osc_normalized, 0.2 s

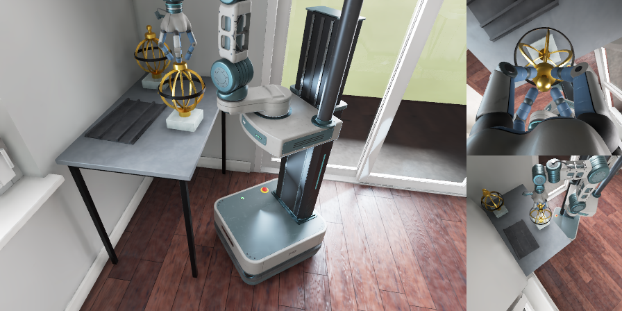R 328 -290 1072, 0 0 -100, -94 34 0, 44, tips 0 -32 157, 30 0 157, 0 31 158, -31 0 157. Base. Camera 653 804 1457, -37 -69 -62, -89 46 2

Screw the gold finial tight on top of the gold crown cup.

[0.000, 0.000, 0.000, 0.000, 0.000, 0.000, 0.41, 0.000, 0.010, 0.005, 0.000, 0.000, 0.000, 0.000, 0.000, 0.000, 0.015, 0.000, 0.003, 0.000, 0.000, 0.000]
